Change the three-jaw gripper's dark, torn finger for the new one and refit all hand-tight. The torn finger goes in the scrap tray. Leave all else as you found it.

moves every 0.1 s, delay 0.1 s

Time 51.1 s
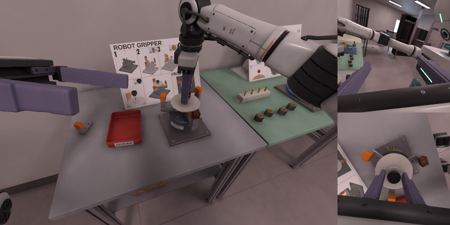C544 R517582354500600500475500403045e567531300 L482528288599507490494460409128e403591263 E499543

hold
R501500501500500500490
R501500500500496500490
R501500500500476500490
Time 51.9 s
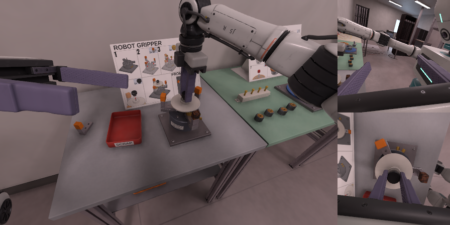C544 R517582354500600500541500409032e567530300 L482528288599507490494460409128e403591263 E499543

R501500501500443500500
R501500501500443500500
R500500501500443500500
R500500501500443500500
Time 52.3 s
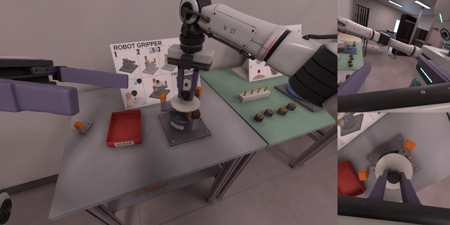C543 R517582356500600500592500462032e567530302 L482528289599507490494460409128e403591265 E499543

R500500501500442500500
R500500501500442500500
R500500501500443500500
R500500501501443500500
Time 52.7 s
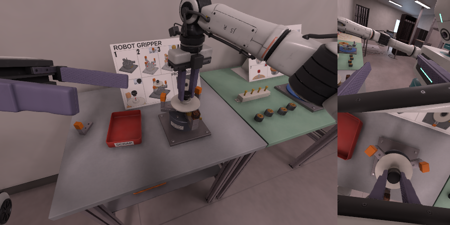C544 R517582354500600500584500555032e567530300 L482528288599507490494460409128e403591263 E499543

R500500501501443500500
R500500501501443500500
R500500501501442500500
R500500501501442500500
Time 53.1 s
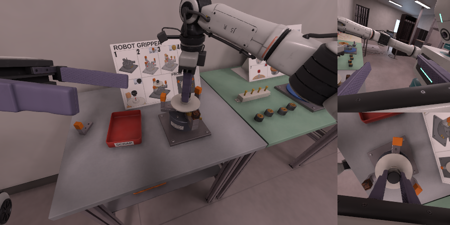C544 R517582354500600500513500599032e567530300 L482528288599507490494460409128e403591263 E499543

R500500501501443500500
R500500501501443500500
R500500501501442500500
R500500500501442500500
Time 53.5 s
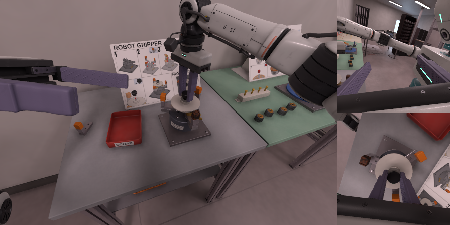C544 R517582354500600500433500574032e567529300 L482528288599507490494460409128e403591263 E499543

R500500500501443500500
R500500500501443500500
R500500500500447500500
R500500500500467500500
